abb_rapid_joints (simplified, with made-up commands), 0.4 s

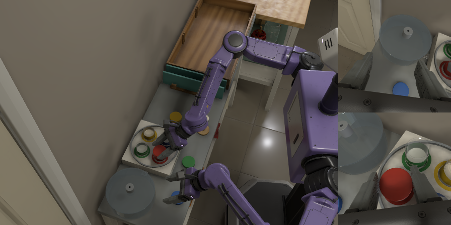R joints 99 18 65 94 33 51 64, 614 39 96, 67 31 -67, 43 -90 1, 54. L joints 122 67 57 127 33 69 54, 552 244 190, 73 0 -68, -1 -100 0, 73. Torso joints 761. Camera 490 764 1395, 6 -57 -82, -100 -10 -1
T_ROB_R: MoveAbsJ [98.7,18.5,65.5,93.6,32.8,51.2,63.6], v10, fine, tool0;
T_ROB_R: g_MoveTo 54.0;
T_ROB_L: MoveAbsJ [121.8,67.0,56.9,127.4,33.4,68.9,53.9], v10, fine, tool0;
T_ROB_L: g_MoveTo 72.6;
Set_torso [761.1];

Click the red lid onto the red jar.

T_ROB_R: MoveAbsJ [97.1,17.7,65.0,92.0,32.7,50.3,63.7], v30, fine, tool0;
T_ROB_R: g_MoveTo 43.9;
T_ROB_L: MoveAbsJ [121.5,66.7,56.9,126.7,33.8,68.4,53.7], v10, fine, tool0;
Set_torso [760.0];
